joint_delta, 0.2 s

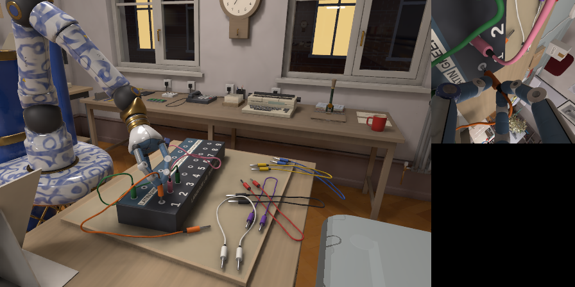R joints 32 17 46 130 -100 37 120, 556 -26 135, 66 -32 -68, 61 -30 73, 11, tips 0 -26 147, 7 1 146, -7 2 146. Torso joints 508. Base. Camera 983 -508 478, -45 81 -36, 87 49 1

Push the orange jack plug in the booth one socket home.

R500501500500499500501509t500500500i480497487m520496488 B500500500
